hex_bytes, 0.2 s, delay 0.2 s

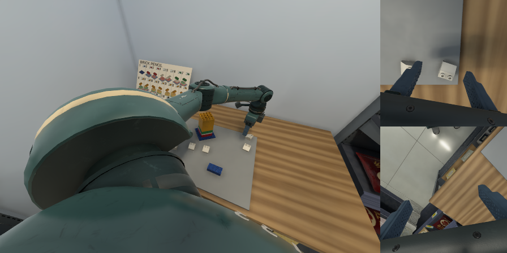R 326 185 -14, 0 100 0, -50 0 87, 110. L 307 499 506, -1 100 -1, 61 1 79, 70. Base. Head 60 43. Camera 573, 0 69 73, 100 0 0

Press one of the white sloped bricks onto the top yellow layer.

8008008008008008000007EA8178498067E282E5DD800800800800800
